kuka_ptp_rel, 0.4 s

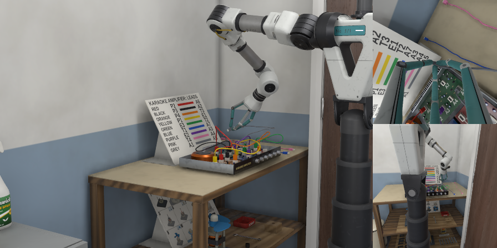R joints 129 71 92 115 -40 -70 43, -117 -722 953, 8 -67 -74, -23 71 -66, 7, tips 0 -13 199, 7 6 198, -6 4 197. Torso joints 493. Base. Camera 1673 1066 1345, -64 -76 -15, -76 64 0

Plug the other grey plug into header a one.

PTP_REL {A1 -0.71, A2 9.16, A3 -1.08, A4 -17.93, A5 -8.40, A6 8.82, A7 11.74}
GRIP(0.0)
